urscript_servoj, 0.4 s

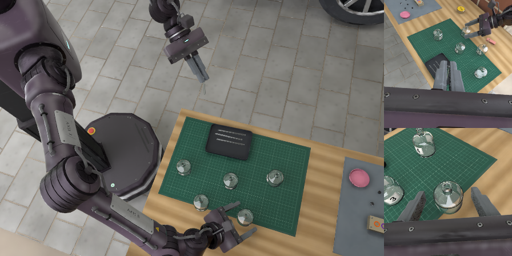R joints 23 101 -89 69 35 29 -74, 383 -717 35, 81 4 -59, 5 -100 0, 78. L joints 84 -17 -63 66 -61 -12 -102, 445 -362 285, 10 -78 -61, -99 -12 0, 4. Torso joints 721. Camera 258 -793 971, 12 41 -91, 89 -45 -9
servoj([0.4071, 1.7586, -1.5553, 1.2061, 0.6083, 0.5101, -1.2965]) # right
rq_move(74) # right
servoj([1.4692, -0.2935, -1.0972, 1.1462, -1.0568, -0.2029, -1.7851]) # left
rq_move(246) # left
set_torso([0.721])

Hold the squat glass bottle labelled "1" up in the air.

servoj([0.4077, 1.7438, -1.5430, 1.1956, 0.5922, 0.5077, -1.3040]) # right
rq_move(255) # left
